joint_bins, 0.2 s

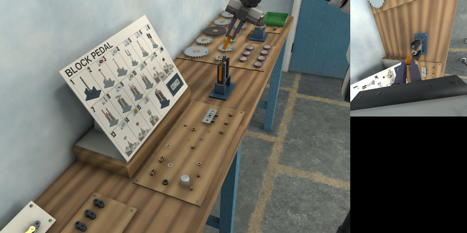R joints 100 91 -73 107 96 -82 90, 645 -338 229, 40 4 -92, -91 -12 -40, 12. Torso joints 688. Camera 354 624 643, 39 -69 -61, -89 -45 -7

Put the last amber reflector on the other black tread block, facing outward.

134 120 121 128 114 137 137 16 129
